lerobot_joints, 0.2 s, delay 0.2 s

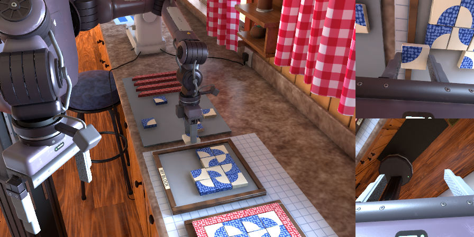R joints -22 140 24 102 -71 43 130, 469 -336 360, 0 0 -100, 0 -100 0, 110. L joints 84 68 -106 113 -67 -10 -5, 408 287 72, 5 -6 -100, 67 -74 7, 49. Torso joints 908. Base. Camera 826 -625 762, -39 76 -53, 90 44 -2
{"right_j1.pos": -21.9, "right_j2.pos": 140.0, "right_j3.pos": 24.4, "right_j4.pos": 101.8, "right_j5.pos": -71.2, "right_j6.pos": 42.6, "right_j7.pos": 129.9, "right_grip.pos": 100, "left_j1.pos": 84.3, "left_j2.pos": 67.8, "left_j3.pos": -106.0, "left_j4.pos": 112.8, "left_j5.pos": -66.6, "left_j6.pos": -9.8, "left_j7.pos": -5.0, "left_grip.pos": 44, "t1.pos": 907.8, "forward.pos": 0.0, "left.pos": 0.0, "turn_left.pos": 0.0}

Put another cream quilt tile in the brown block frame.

{"right_j1.pos": -21.7, "right_j2.pos": 139.9, "right_j3.pos": 24.4, "right_j4.pos": 101.9, "right_j5.pos": -71.2, "right_j6.pos": 42.6, "right_j7.pos": 130.0, "right_grip.pos": 100, "left_j1.pos": 83.3, "left_j2.pos": 52.4, "left_j3.pos": -105.5, "left_j4.pos": 105.2, "left_j5.pos": -65.2, "left_j6.pos": -9.9, "left_j7.pos": 2.3, "left_grip.pos": 39, "t1.pos": 907.5, "forward.pos": -0.1, "left.pos": 0.1, "turn_left.pos": 0.0}
